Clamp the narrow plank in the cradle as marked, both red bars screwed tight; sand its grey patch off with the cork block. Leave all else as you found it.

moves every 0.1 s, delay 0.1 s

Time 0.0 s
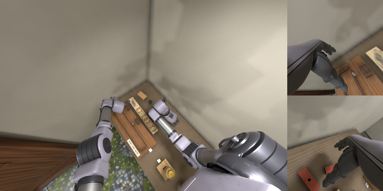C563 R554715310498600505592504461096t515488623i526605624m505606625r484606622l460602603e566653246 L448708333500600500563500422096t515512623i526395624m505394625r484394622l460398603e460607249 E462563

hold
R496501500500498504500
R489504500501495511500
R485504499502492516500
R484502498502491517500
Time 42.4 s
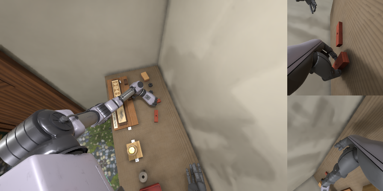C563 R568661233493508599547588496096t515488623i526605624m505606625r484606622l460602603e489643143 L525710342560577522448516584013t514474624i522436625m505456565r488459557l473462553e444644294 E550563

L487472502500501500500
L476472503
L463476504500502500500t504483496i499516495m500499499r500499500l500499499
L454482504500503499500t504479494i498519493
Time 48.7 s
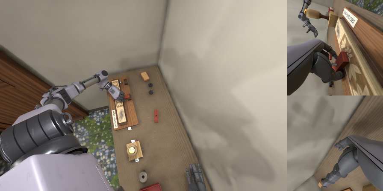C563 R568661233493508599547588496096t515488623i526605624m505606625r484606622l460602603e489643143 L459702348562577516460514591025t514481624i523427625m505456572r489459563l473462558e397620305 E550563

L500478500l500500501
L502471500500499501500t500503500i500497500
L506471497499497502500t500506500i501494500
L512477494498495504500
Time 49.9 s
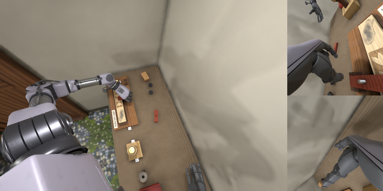C563 R568661233493509599547588496096t515488623i526605624m505606625r484606622l460602603e489643143 L474689341538590520435511575033t515487625i523421625m505457574r489460566l473462559e388609306 E550563

L520502491495490507500
L522502490494489508500
L524502489493487508500
L525502489493487508500
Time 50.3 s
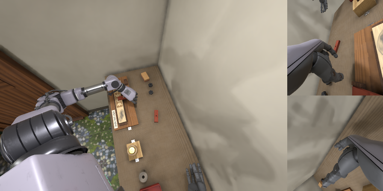C563 R568661233493509599547588496096t515488623i526605624m505606625r484606622l460602603e489643143 L483690337525595517423509563033t515487625i523421625m505457574r489460566l473462559e393621299 E550563

L526503489492486509500
L527503488491486509500
L527503488490486508500
L527503489490486507500
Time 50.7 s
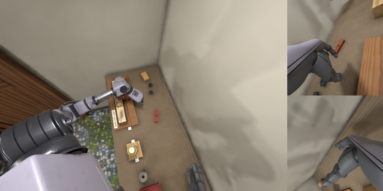C563 R568661233493509599547588496096t515488623i526605624m505606625r484606622l460602603e489643143 L493691332510599508411505545033t515487625i523421625m505457574r489460566l473462559e405635290 E550563

L526503489490486507500
L526503489490486506500
L527503488489486506500
L526504489488486505500
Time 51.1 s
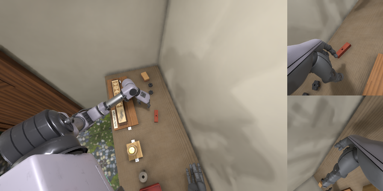C563 R568661233493509599547588496096t515488623i526605624m505606625r484606622l460602603e489643143 L503692328502600496404503528033t515487625i523421625m505457574r489460566l473462559e422645283 E550563

L526503489489487504500
L525503489489487504500
L526504489488486504500
L525505489488486503500
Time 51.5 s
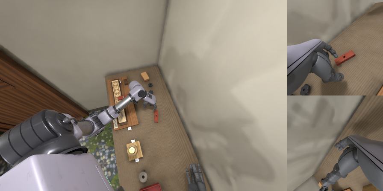C563 R568661233493509599547588496096t515488623i526605624m505606625r484606622l460602603e489643143 L515694322498597477400499506033t515487625i523421625m505457574r489460566l473462559e436649279 E550563

L524505490489487502500
L521507490490488501500
L517510493492490501500
L511511495494493501500
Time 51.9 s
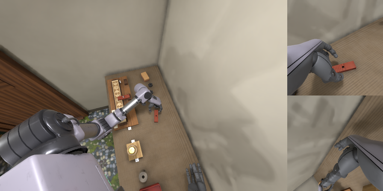C563 R568661233493508599547588496096t515488623i526605624m505606625r484606622l460602603e489643143 L525697317501592461401496488033t515487625i523421625m505457574r489460566l473462559e446650275 E550563

L506510498497497500500
L502507499
L500504500
hold
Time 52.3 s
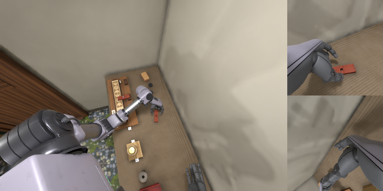C563 R568661233493508599547588496096t515488623i526605624m505606625r484606622l460602603e489643143 L527700316502591458401495484033t515487625i523421625m505457574r489460566l473462559e449651274 E550563

hold
L500503499
L500507498500499500500
L501514497
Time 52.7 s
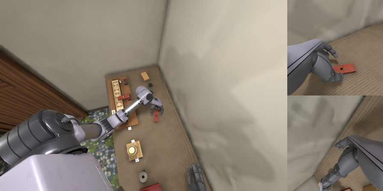C563 R568661233493508599547588496096t515488623i526605624m505606625r484606622l460602603e489643143 L527701316502591458401495484033t515487625i523421625m505457574r489460566l473462559e449651274 E550563

L501519497
L501521497
L501521497t500496500i500502500
L500516497t500493500i500505500
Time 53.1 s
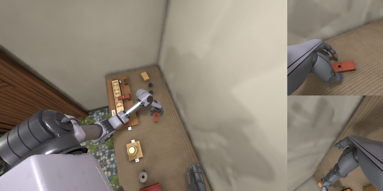C563 R568661233493509599547588496096t515488623i526605624m505606625r484606622l460602603e489643143 L527709315502591458402495483033t515486625i523421625m505457574r489460566l473462559e450651273 E550563

L500510498t500490500i499508500
Lt500489500i499510500
Lt500489500i499511500
Lt500489500i499511500
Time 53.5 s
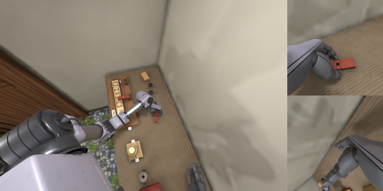C563 R568661233493508599547588496096t515488623i526605624m505606625r484606622l460602603e489643143 L527713314502591458402495483019t515477625i523429626m505457574r489460566l473462559e451651273 E550563

Lt500498500i500504500
Lt502488496i499513496m500500499r500500499l500500499
Lt503475490i498525489m500500497r500500497l500500497
Lt504465485i497532484
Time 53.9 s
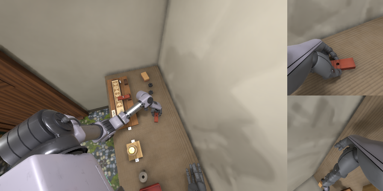C563 R568661233493508599547588496096t515488623i526605624m505606625r484606622l460602603e489643143 L527713314502591458402495483013t514473625i522434626m505457573r489460565l473462559e451651273 E550563

Lm500500497r500500497
Lt507465485i497533484m500500497r500500497l500500498
Lm500500497l500500498
L500501500t509465485m500500497r500500497l500500498
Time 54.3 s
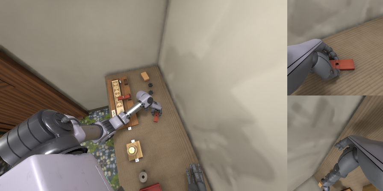C563 R568661233493508599547588496096t515488623i526605624m505606625r484606622l460602603e489643143 L527713314502591458402495483010t511471624i522435625m505457569r489460561l473462555e451651273 E550563

Lm500500497l500499498
L500500500m500500497r500499497l500499498
L500496500
L500490500t510465485m500500497r500499498l500499498
L499481501500499500500
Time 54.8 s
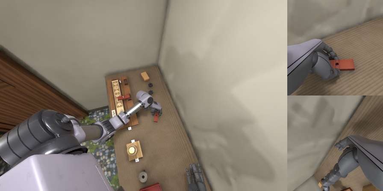C563 R568661233493508599547588496096t515488623i526605624m505606625r484606622l460602603e489643143 L527712314502591458402495483011t511471624i522435625m505457566r488459558l473462553e451651273 E550563

L496474504500497501500
L490474509500493500500t510465485m500498499r500499499l500499499
L484477515500490500500
L477485519499486500500
